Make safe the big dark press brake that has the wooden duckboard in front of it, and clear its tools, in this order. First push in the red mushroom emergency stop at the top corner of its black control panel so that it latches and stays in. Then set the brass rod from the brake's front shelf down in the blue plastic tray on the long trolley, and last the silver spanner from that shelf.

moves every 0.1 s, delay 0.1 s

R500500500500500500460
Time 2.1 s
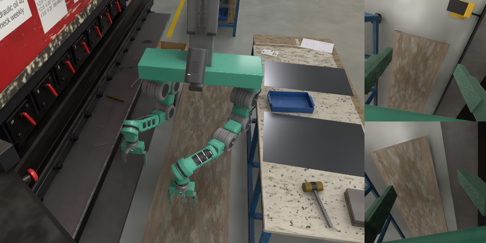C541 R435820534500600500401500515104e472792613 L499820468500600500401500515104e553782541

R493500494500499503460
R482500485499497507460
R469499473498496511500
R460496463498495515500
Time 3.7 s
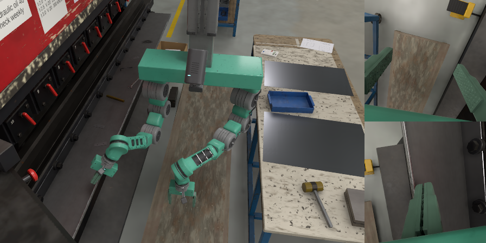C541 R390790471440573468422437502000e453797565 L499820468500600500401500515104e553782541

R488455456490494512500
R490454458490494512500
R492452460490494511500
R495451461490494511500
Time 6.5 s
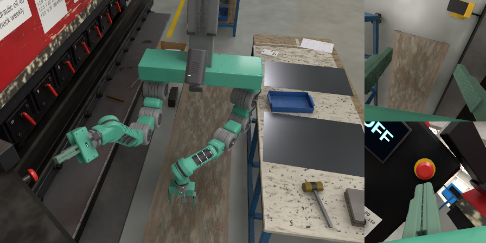C541 R398676404446482418467415540000e447753522 L499820469500600500401500515104e553782541

R483491470
R484494475
R485497481
R488500487
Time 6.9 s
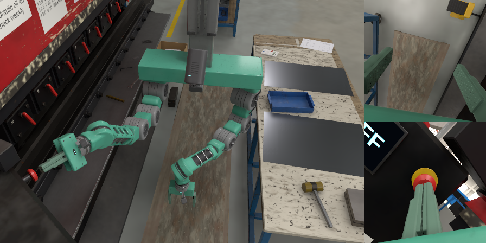C541 R391674393446482418467415540000e444741519 L499820468500600500401500515104e553782541

R491500491
R492501492
R491501491
R494501494
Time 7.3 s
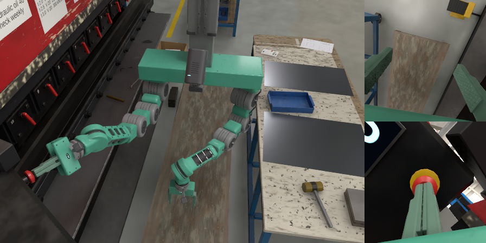C541 R388674390446482418466415540000e443737518 L499820469500600500401500515104e553782541

hold
hold
hold
hold
R506500506500500500540 L501498496499501500468
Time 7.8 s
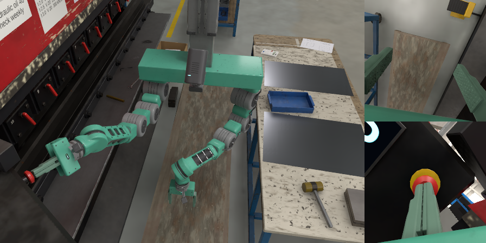C541 R388674390446482418467415540000e443737518 L499820469500600500401500515104e553782541

R516502516501500500540 L502497494499502500500
R526512527503501499540 L506496493499503500500
R529525530507502498540 L508497493499503501500
R524542526513503497540e516531514 L509495490498504501500
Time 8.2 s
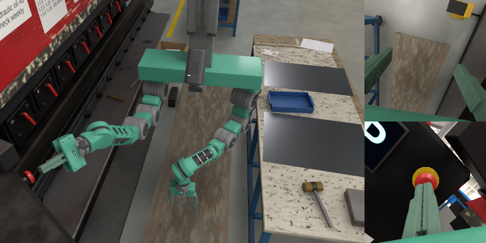C541 R395677397445485418466414538002e447749521 L500819466500600499402500518102e554781541

R518552521517504497540e514524514 L509494489498505501500
R515560518520504496540e513523513 L510493488498505501500
R515561519520504495540e511522511 L512494487498505500500
R517559520520503495540e511520511 L512492485497506500500
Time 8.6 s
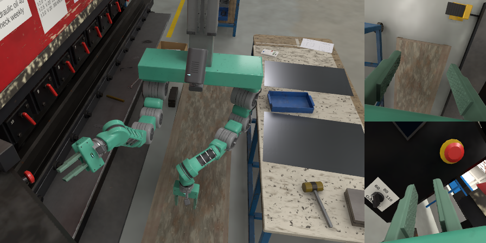C541 R403699406441507420464409518035e452759526 L504816462498600496403499524072e556780539

R518560522520502495532 L511492485497506500500
R519560523520501494500 L512493486497506501500
R520559525520501494500 L512492486497506501500
R522557526520500494500 L512492486497506500500
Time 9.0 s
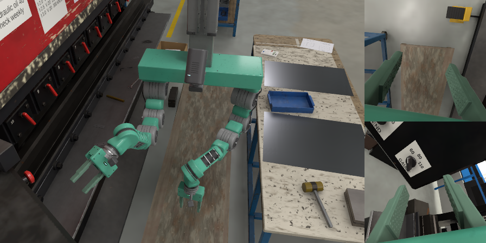C541 R410722415441532426458410494066e456767532 L509813456497600493405500533072e557779538

R524557527520498494500 L512492486497506500500
R524555528519498493500 L511493486497506500500
R525554529519497493500 L511493486497506500500
R527553531518497492500 L512492486497505500500
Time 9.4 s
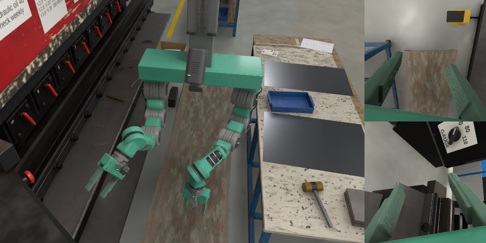C541 R419745426446555437451418470072e459774538 L514810450496599489409501541072e559778536

R528551532518496492500 L512492486498505500500
R529551533518495491500 L512492486498506500500
R530548533517494491500 L511493486497506500500
R531548534517494490500 L512492486497506500500
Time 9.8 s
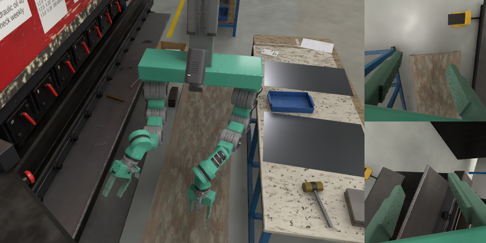C541 R430766439456574449446433448072e461779545 L519807445495599486412503548072e560777534

R532546535516494490500 L512493487497506500500
R534545535516493489500e503507523 L511493487497505500500
R535543537515492488500e503505525 L509494488497504500500e502498499
R536542538514492487500e501503516 L508494490498504500500e503497497
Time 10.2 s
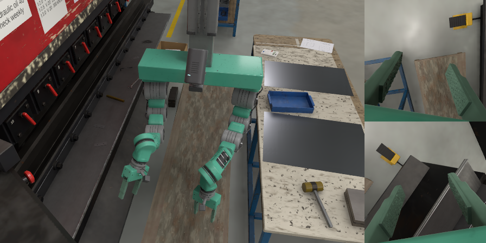C541 R443784454472589464444454431072e463783555 L524804439494598483416505554072e562775532

R536540537513492487500 L507497492498504500500
R531533531511493489500 L506496493
R525525525508494491500 L504497495499502500500
R514513514505497494500 L502498497
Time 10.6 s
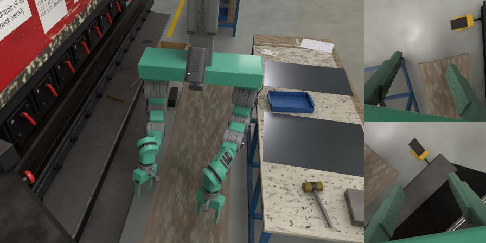C541 R456799467489597478446475419072e463787563 L527802436493598480419506558072e562774531

R506505506
hold
hold
R500500500
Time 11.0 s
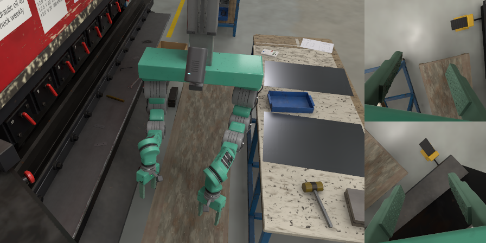C541 R459801470493598480447480418072e463787564 L527802435493598480419506559072e563774530

B499499498
B497498493
B493495486
B488492479
B484490471
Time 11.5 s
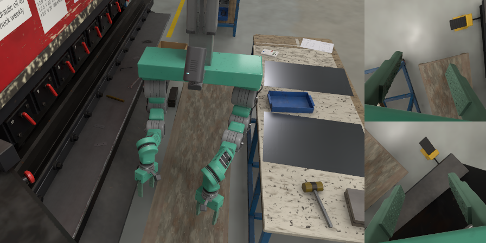C541 R454801474493598480445480419072e461787569 L522802437493598480421506561072e559774532

B481488464
B477485457
B473483450
L499501502 B470481444
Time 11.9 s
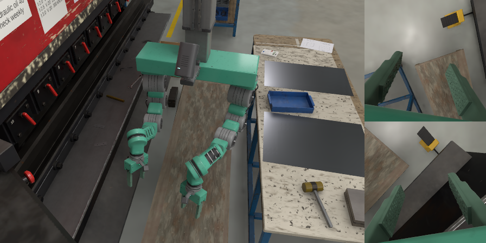C541 R438801492491598481436480426072e455787588 L501802448491598481429506570072e548774538

B468480439
B465479434
B462478430
B460476425
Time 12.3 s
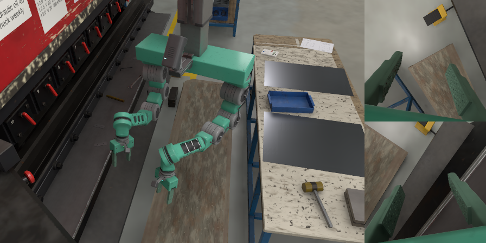C541 R416801525487598483423480439072e451787617 L469802470487598484443506582072e532774550

B458474421
B456474419
B456474419
B455474416
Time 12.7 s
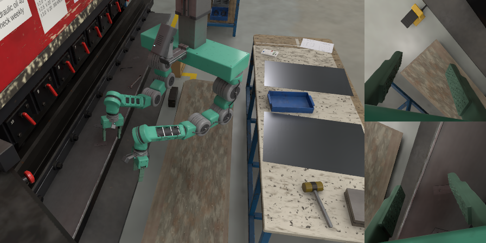C541 R397801572484598487411480459072e453787654 L436802506484598487464506593072e516774570

B455474416
B454473416
B455473417
B456474418
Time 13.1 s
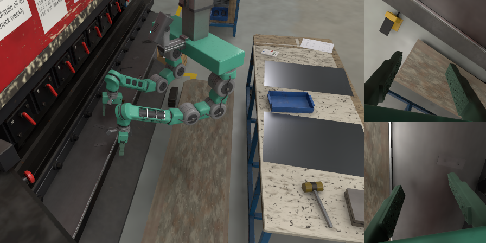C541 R390801626481598491404480483072e465787690 L412802552481598492489506599072e504774593

B457475420
B459476423
B461476427
B462477430
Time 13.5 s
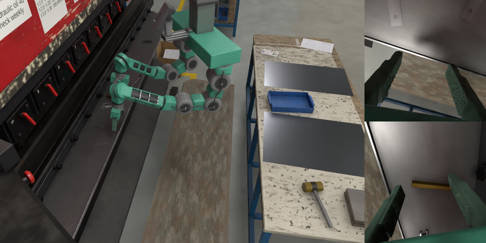C541 R397801676480598496402480506072e484787720 L400802599480598496512506599072e500774617

B464478434
B467480439
B472482446
B475484453
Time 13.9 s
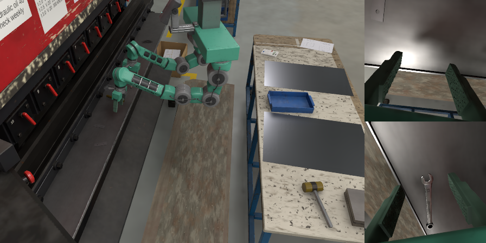C541 R411801715479598500405480525072e504787741 L399802639479598500531506595072e500774636

B478486459
B482489465
B486491472
B490493480
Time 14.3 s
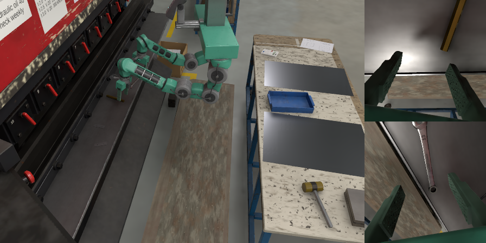C541 R423801737479598503409480536072e517787751 L402802663480598503542506590072e502774647

B493495487
hold
hold
hold
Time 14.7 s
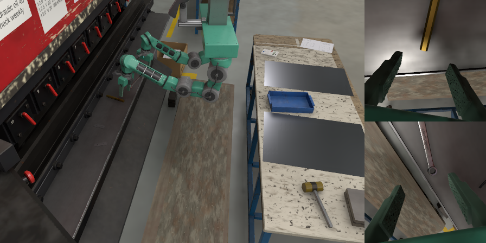C541 R426801742480598503410480539072e520787753 L403802669479598504545506589072e502774649

hold
hold
hold
hold
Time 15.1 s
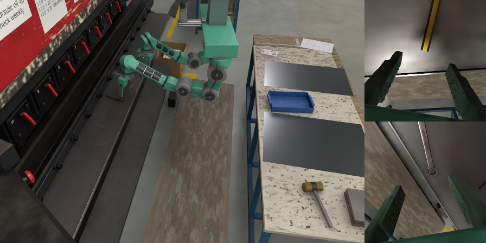C541 R426801742480598504410480539072e519787753 L403802669479598504545506589072e502774649

R493506493499500497460 L491505504499500497466
R486512487499500493460 L482511508499499493500
R479515482498501491460e475484494 L474513511499499491500e481489505
R479514481498501491500 L473512510499499491500
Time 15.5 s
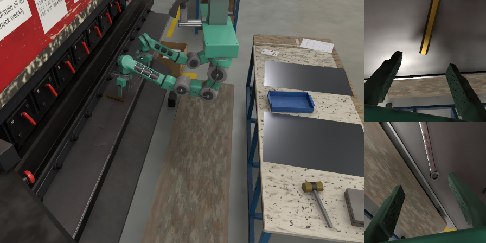C541 R422804739486599503409486539072e513783751 L398805671486599502545504589072e494770651

R482517481498500491500 L475515511498499490500
R482521483499500493460 L476518511498499492500e466464510
R482525485499500495465e487500496 L477523510499500495500e472468509
R488526489499500497500e492499497 L485525507500500497500e480485505
